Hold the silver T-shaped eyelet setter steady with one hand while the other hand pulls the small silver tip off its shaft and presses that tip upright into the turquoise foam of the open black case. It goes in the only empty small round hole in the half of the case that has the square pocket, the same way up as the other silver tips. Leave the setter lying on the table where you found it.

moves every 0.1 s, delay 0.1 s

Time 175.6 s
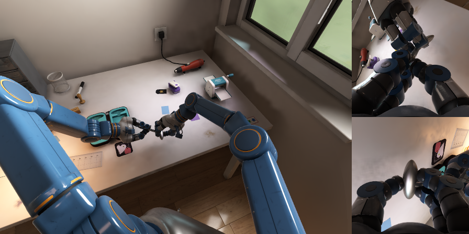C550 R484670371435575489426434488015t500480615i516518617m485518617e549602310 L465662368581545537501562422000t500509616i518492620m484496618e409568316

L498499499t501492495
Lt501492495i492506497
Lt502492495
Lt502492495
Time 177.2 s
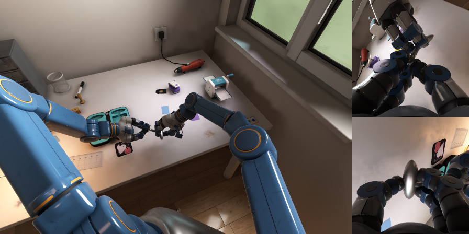C550 R484670371435575489426434488015t500480615i516518617m485518617e549602310 L464661368581545537501562422000t500508616i516490620m484496618e409568315

L498498499t502493496
L498498499t502493496
Lt502493496i493508496
L499499499t502493496
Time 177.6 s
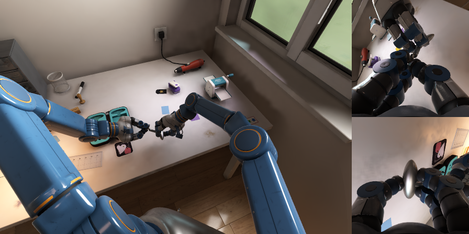C550 R485670371435575489426434488015t500480615i516518617m485518617e549603310 L463660368581545537501562422000t500508616i516490620m484496618e409567315

L499499499t502493496
Lt502494496i494508496m501502499
L499499500t501497498i496506497m501500500
Lt501497498
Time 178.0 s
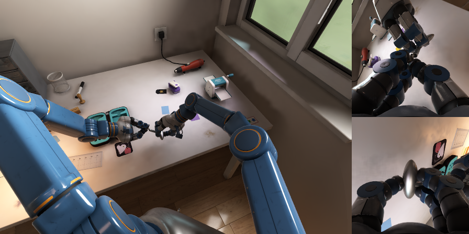C550 R484670371435575489426434488015t500480615i516518617m485518617e549603310 L463660368582545537501562422000t500508616i516490620m484496618e409567315

Lt501497498
Lt501496498i496505498
L499499500t501496498m501500500
L492496500501501502500t501497498i496504498
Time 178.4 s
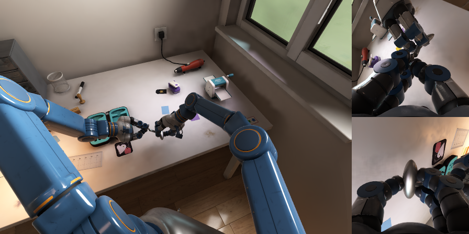C550 R484670371435575489426434488015t500480615i516518617m485518617e549603310 L463660368582545537501562422000t500509616i517491620m484496618e409567315

L485493500501502504500t501497498
L484495502503504509500t501497498
L486499505505506513500
L487502507505508514500
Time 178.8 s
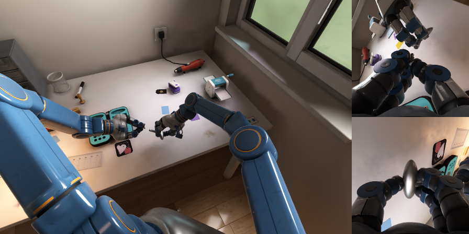C550 R484670371435575489426434488015t500480615i516518617m485518617e549603310 L458658369579550535494564423000t500509616i517491620m484496618e410563313

L487503508505508515500
L488503508505509515500
L488503507505509514500
L487503507504509514500
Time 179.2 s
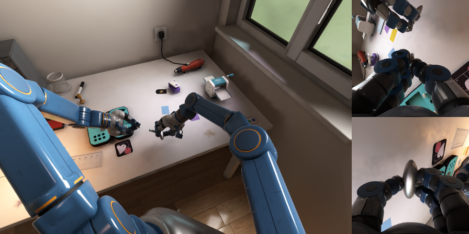C550 R484670371435575489426434488015t500480615i516518617m485518617e549603310 L452660372571564530470566431000t500509616i517491620m484496618e414559315

L487503508503510514500
L488503508503511514500
L488503507503511514500
L487503507503511513500
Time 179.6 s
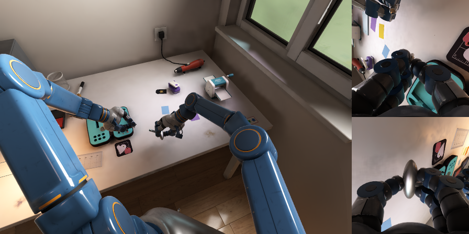C550 R484670371435575489426434488015t500480615i516518617m485518617e549603310 L446661376560577524446560441000t500509616i517491620m484496618e419557317

L487503508502511513500
L488503507502512513500
L488503507501512513500
Ri498487493m501487493 L488503507501512513500
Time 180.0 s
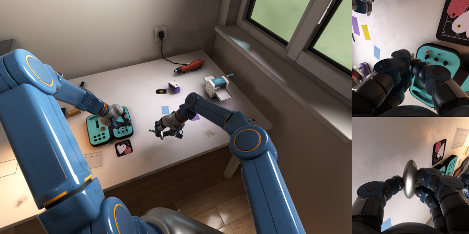C550 R484670371435575489426434488015t500480615i516518617m485518617e549602310 L441663379547587518426549455000t500509616i517491620m484496618e424556321

L488503508500513512500
L487503508500513512500
L488505507500512511500
L491508505499509509500
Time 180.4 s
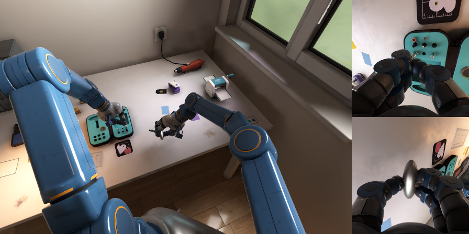C550 R484670371435575489426434488015t500480615i516518617m485518617e549602310 L435664383532594510410534472000t500509616i517491620m484496618e430557325

L494511503499506506500
L497508502500503503500
hold
hold
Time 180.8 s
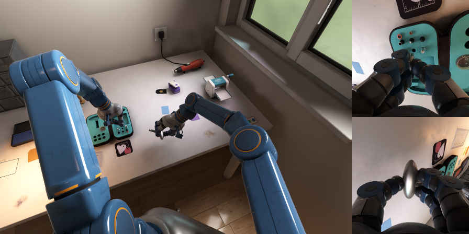C551 R482675365435575490426434488015t500480615i516518617m485518617e546607304 L430673379524597506405525481000t500509616i517491620m484496618e430565323

hold
hold
L501505501500505501500
L502510501500509501500
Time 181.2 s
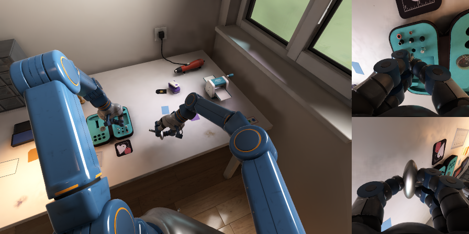C550 R484670371435575489426434488015t500480615i516518617m485518617e549603310 L432668384524597506405525482000t500509616i517491620m484496618e432560328

L502510501500507501500
L500507501
hold
hold
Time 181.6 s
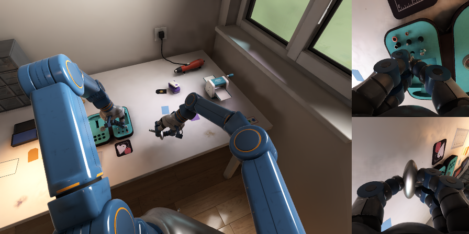C551 R482675365435575490426434488015t500480615i516518617m485518617e546607304 L430677380523597504403523490000t500509616i517491620m484496618e430569325

hold
L500500499
hold
L500501499
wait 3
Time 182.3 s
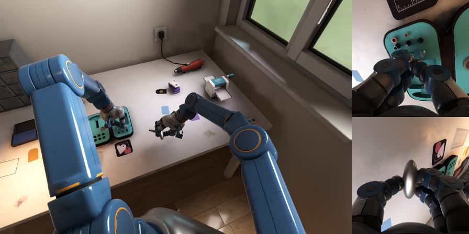C550 R484670371435575489426434488015t500480615i516518617m485518617e549603310 L433673385523597504403523490000t500509616i517491620m484496618e432564330

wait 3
L500500499
L500501499
L500501500
hold
L500501500
hold
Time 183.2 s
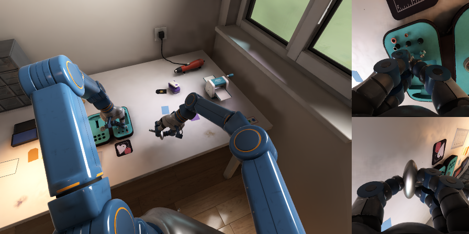C550 R484670371435575489426434488015t500480615i516518617m485518617e549603310 L433673385523597504403523490000t500509616i517491620m484496618e432565330

L500501500
L500501500
L500502500
hold
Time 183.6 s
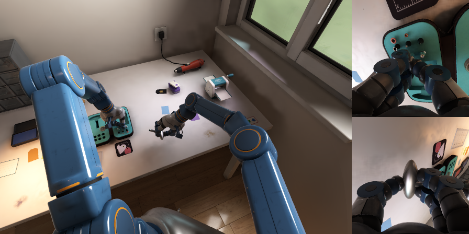C550 R484670371435575489426434488015t500480615i516518617m485518617e549603310 L433674385523597504403523490000t500509616i517491620m484496618e432565331

L499502499
hold
hold
Lt501496498
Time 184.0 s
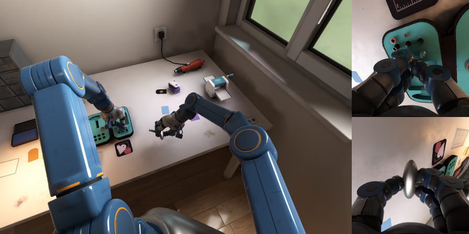C551 R482675365435575490426434488015t500480615i516518617m485518617e546607305 L430679380523597504403523490000t500509616i517491620m484496618e430570326

Lt501496498
L500500499t501496498
L500499499t501496498
L500499500t501496498
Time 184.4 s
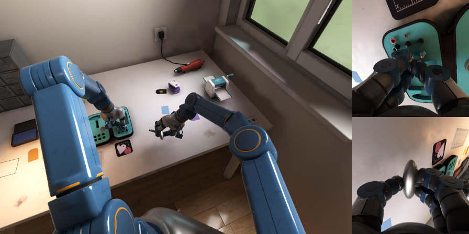C551 R482675366435575490426434488015t500480615i516518617m485518617e546607305 L430679380523597504403523490000t500508616i518491620m484496618e430570326

L501499500t501496498
Lt501496498
L500499499t501496498
Lt501496498
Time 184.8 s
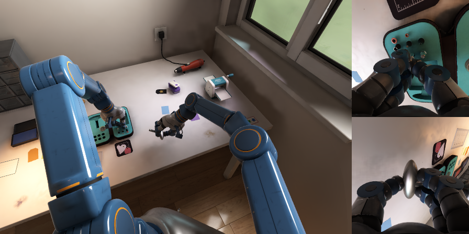C550 R484670371435575489426434488015t500480615i516518617m485518617e549603310 L433674385523597504403523490000t500509616i518491620m484496618e433565330

hold
Lt501497498i495503499
Lt501497498
Lt501497498
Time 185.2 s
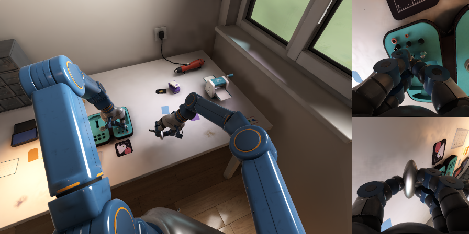C550 R484670371435575489426434488015t500480615i516518617m485518617e549603310 L433674385523597504403523490000t500508616i518491620m484496618e433565330

Lt501497498
hold
hold
L500499500
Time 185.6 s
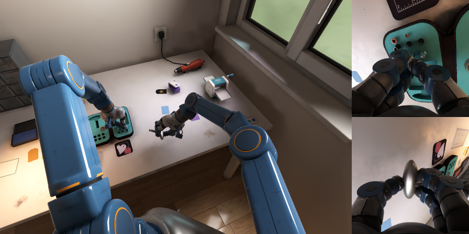C550 R484670371435575489426434488015t500480615i516518617m485518617e549603310 L433674385523597504403523490000t500508616i517490620m484496618e432565330

hold
hold
hold
hold
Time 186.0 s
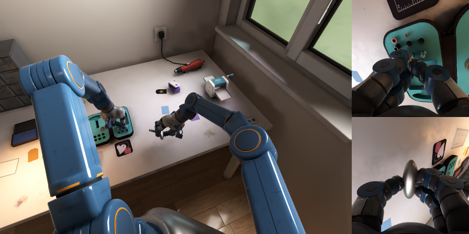C550 R484670371435575489426434488015t500480615i516518617m485518617e549603310 L433673385523597504403523490000t500508616i517490620m484496618e433565330

hold
hold
hold
L500500500
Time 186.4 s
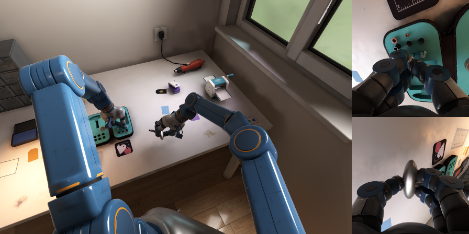C550 R484670371435575489426434488015t500480615i516518617m485518617e549603310 L433673385523597504403523490000t500508616i517490620m484496618e433565330

hold
hold
L500500500
L500501500
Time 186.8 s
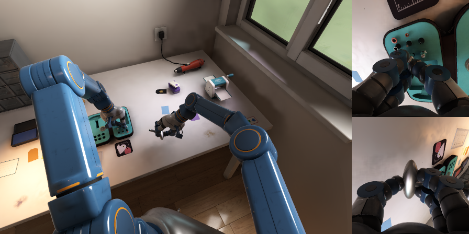C550 R484670371435575489426434488015t500480615i516518617m485518617e549603310 L433674385523597504403523490000t500508616i517490620m484496618e433565330

hold
hold
hold
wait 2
L499500499
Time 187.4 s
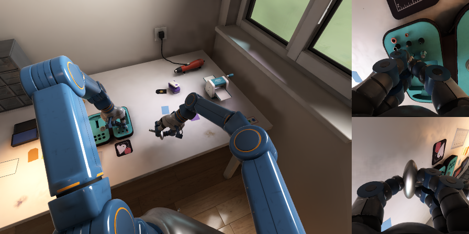C550 R484670371435575489426434488015t500480615i516518617m485518617e549603310 L433674385523597504403523490000t500508616i517490621m484496618e433565331

L499501499
hold
L500501500
Rt500513493i499487492m501487492 L500501500
